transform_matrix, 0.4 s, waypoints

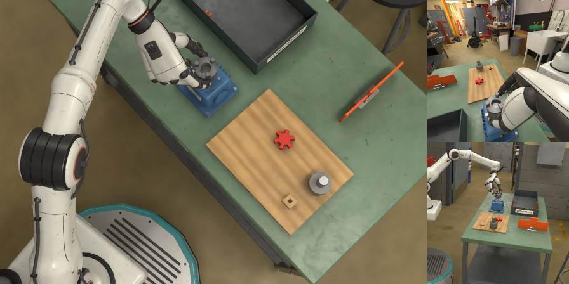R 676 85 150, 44 -40 -80, -69 -72 -2, 32, tips 22 30 176, 21 102 178, 9 64 89, -15 61 80, -31 60 73. Camera 330 -216 1311, 18 14 -97, 61 -79 0
matrix: 0.573 -0.691 0.440 0.676 -0.565 -0.722 -0.399 0.085 0.594 -0.020 -0.804 0.150; gripper: 0.032; thumb: 0.022 0.030 0.176; index: 0.021 0.102 0.178; middle: 0.009 0.064 0.089; ring: -0.015 0.061 0.080; little: -0.031 0.060 0.073

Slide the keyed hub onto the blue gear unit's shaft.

matrix: 0.573 -0.691 0.440 0.675 -0.565 -0.722 -0.398 0.085 0.593 -0.020 -0.805 0.141; gripper: 0.017; thumb: 0.024 0.057 0.170; index: 0.025 0.076 0.171; middle: 0.009 0.065 0.089; ring: -0.014 0.061 0.079; little: -0.031 0.060 0.072
